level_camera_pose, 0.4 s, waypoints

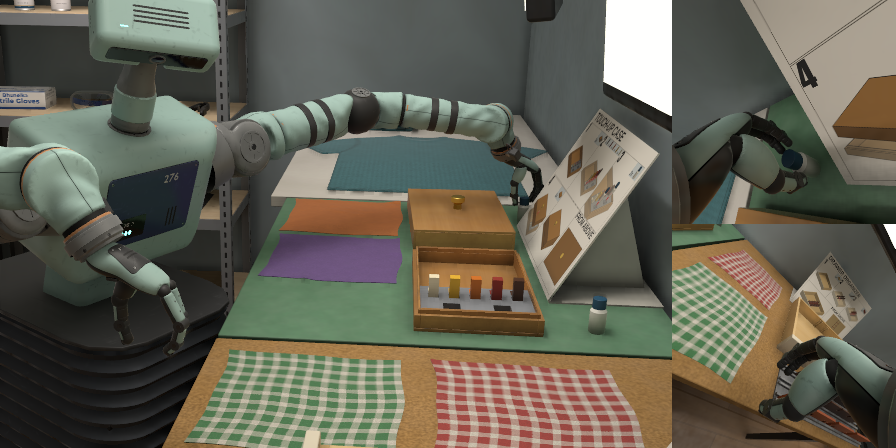R -204 410 857, 0 100 0, 94 0 -33, 44, tips 13 11 104, 20 67 105, 5 68 105. L 422 500 1776, 0 100 0, -86 0 -51, 36, tips 13 -15 105, 20 -63 105, 5 -63 105. Base. Camera 553, 0 30 95, 100 -1 0
R449603464500600500594500467044t500500500i500500500m500500500 L606625694500600500414500449036t500500500i500500500m500500500 B500500500

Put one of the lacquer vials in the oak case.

L606625694500600500414500449025t500494500i500505500m500505500
